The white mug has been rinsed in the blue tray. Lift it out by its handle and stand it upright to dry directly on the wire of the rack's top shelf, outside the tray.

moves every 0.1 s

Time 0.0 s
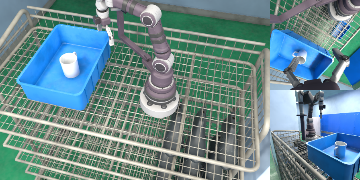C551 R474664453500600500551500414092e516624431

hold
R497502502501498501500
R492505505502496502496
R484510511504492505500
R475515517506488508481
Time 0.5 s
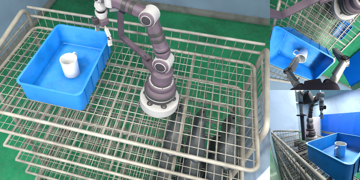C551 R471666455497600503556504417091e515624432

R468519522507484510500
R463523525508481511469
R461525526509480512500
R460526526510480513470
R461528526510480513500
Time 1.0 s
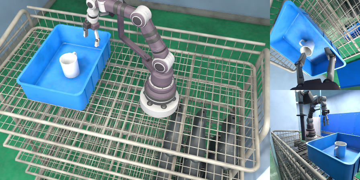C551 R456676465480597511573522436052e509628437

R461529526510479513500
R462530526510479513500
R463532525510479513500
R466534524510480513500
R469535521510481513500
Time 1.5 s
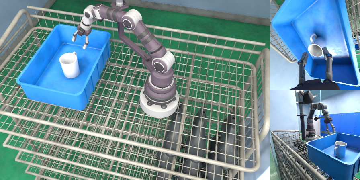C551 R441689475459590514583543463044e501636444

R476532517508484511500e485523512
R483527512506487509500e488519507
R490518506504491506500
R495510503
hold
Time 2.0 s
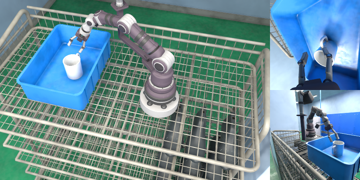C551 R435698479449585513582553479044e496643447

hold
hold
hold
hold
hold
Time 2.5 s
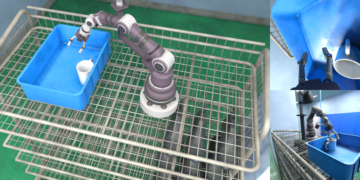C551 R435698479448585513582553479044e496643447

R503500498500500498483
R506501496499500495500
R512501492498500490500
R517502489496500486500
R521503486495500482500
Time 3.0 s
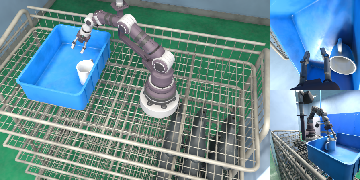C551 R439698476458590511587543478029e496642446

R524504484494501480500
R525505483494501479500
R523507484494501479500
R517512488494500480500
R510519493495500482500
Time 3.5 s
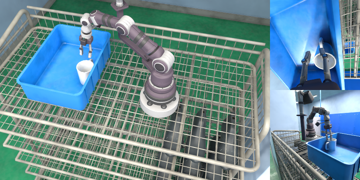C551 R448701470486599504596515475027e495643445

R504526497496500487500
R501530499498500492500
R500529500
R499525499
R498520500500500500471
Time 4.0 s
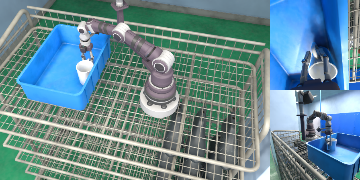C551 R448711470496600502597505475026e491653447

hold
hold
hold
R500500500
hold
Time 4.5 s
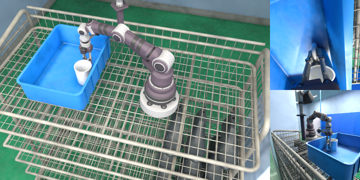C551 R448714470495600502597505474010e490654447

hold
hold
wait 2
R500494500
R501486500
R502473499
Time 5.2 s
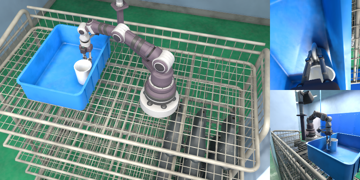C551 R448712470496600502597505475009e491653447

R503462498
R504449497
R506440496
R509438494
R511442493
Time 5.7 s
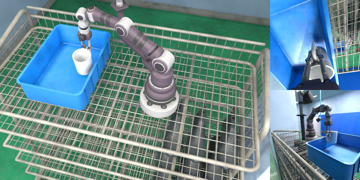C551 R450695469495600502597505475009e494645446

R511453493
R509466494
R505480496
hold
hold
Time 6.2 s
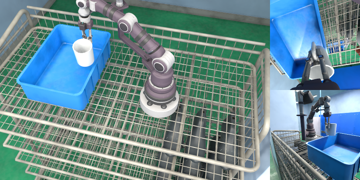C551 R453679467495600502597505475009e497641445

R501499500
hold
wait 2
R504499493499500500500
R510498486498500500500
R520496473497500500500
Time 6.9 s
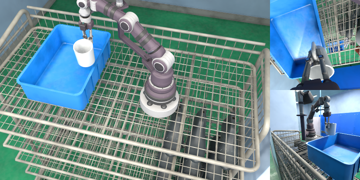C551 R454678465495600502597505474009e499638444

R528495461496500500500
R536494450495500500500
R541495444494500499500
R542500443494500499500
R540510446493500499500
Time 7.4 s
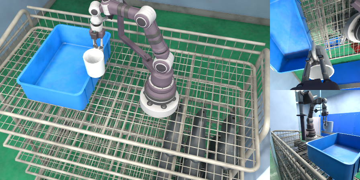C551 R468677447495600496597503474009e514624431

R529531461493500499500
R517551478494500499500
R508563491495500499500
R504564498496499499500
R502558500
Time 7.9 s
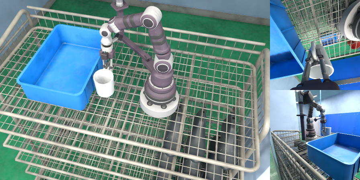C551 R476696437497599488597500474009e515624429

R501550500
R501540500
R500531500
R500522501
R500514501
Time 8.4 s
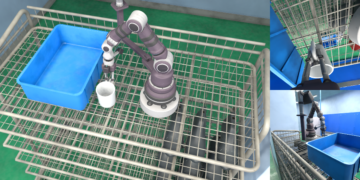C551 R476713437497599487597500474009e505629431

hold
R500504500
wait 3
R500499500500500500500
hold
hold
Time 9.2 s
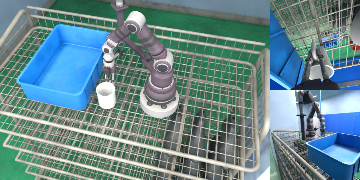C551 R476714437497599487597500474009e504630431

hold
R500500500500500500520
hold
hold
hold
hold
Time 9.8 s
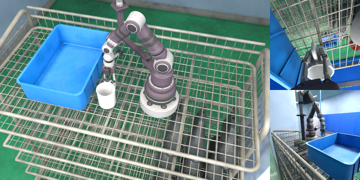C551 R476714437497599487597500474029e504630431

hold
R500498500500500500515
R501493501
R501484503500500500527
R502472507
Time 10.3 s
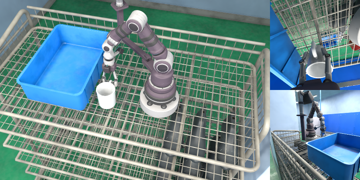C551 R476711437497599487597500474042e505629431

R503462510
R504456513
R504457514
R503465513
R503476509
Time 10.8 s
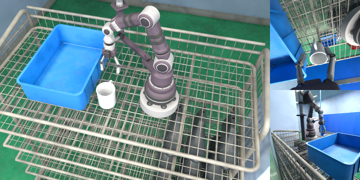C551 R477695442497599487597500474056e515624430

R502487505
R501494503
R500498501
hold
hold
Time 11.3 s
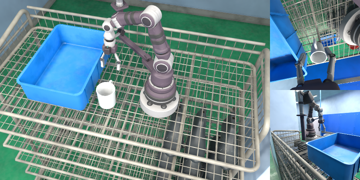C551 R478693443497599487597500474056e516623430

hold
hold
hold
hold
hold
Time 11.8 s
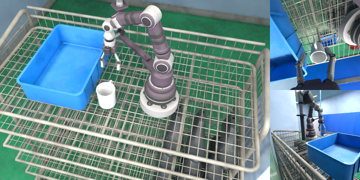C551 R478693443497599487597500474056e516623430

done
